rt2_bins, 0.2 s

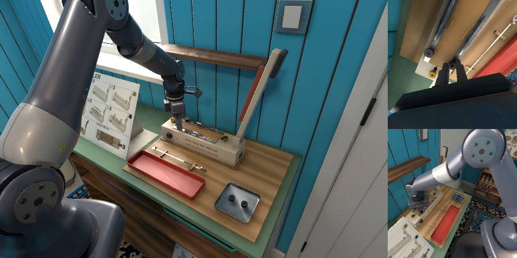R 546 -215 103, 0 1 -100, -97 -26 0, 19. Base. Camera -168 -311 600, 81 4 -59, 1 -100 -6

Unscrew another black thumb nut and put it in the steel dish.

0 128 128 128 128 128 219 229 128 128 128
